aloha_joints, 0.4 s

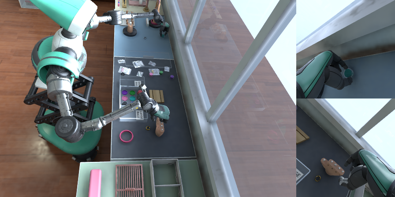R joints 78 72 -49 101 78 -70 11, 582 -337 925, 0 1 -100, 97 26 0, 20, tips 15 22 124, 15 71 125, 6 43 74, -10 40 66, -22 39 60. L joints 81 49 -50 34 56 -53 12, 676 608 789, 0 0 -100, -86 -50 0, 14, tips 15 -26 125, 15 -67 126, 7 -43 74, -10 -40 66, -21 -39 59. Torso joints 153. Base. Camera 401 -926 1827, 11 62 -78, 99 0 14
[1.422, 0.857, -0.866, 0.586, 0.977, -0.928, 0.208, 0.15, 0.015, -0.026, 0.125, 0.015, -0.067, 0.126, 0.007, -0.043, 0.074, -0.010, -0.040, 0.066, -0.021, -0.039, 0.059, 1.361, 1.253, -0.859, 1.769, 1.368, -1.230, 0.199, 0.21, 0.015, 0.022, 0.124, 0.015, 0.071, 0.125, 0.006, 0.043, 0.074, -0.010, 0.040, 0.066, -0.022, 0.039, 0.060, 0.153, 0.000, 0.000, 0.000]

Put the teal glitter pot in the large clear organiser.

[1.316, 1.049, -0.904, 1.047, 0.997, -1.025, 0.428, 0.00, 0.016, -0.039, 0.121, 0.017, -0.054, 0.123, 0.007, -0.043, 0.069, -0.010, -0.040, 0.061, -0.021, -0.039, 0.056, 1.359, 1.253, -0.860, 1.768, 1.368, -1.228, 0.198, 0.21, 0.015, 0.022, 0.124, 0.015, 0.071, 0.125, 0.006, 0.043, 0.073, -0.010, 0.041, 0.065, -0.021, 0.039, 0.059, 0.154, 0.000, 0.000, 0.000]
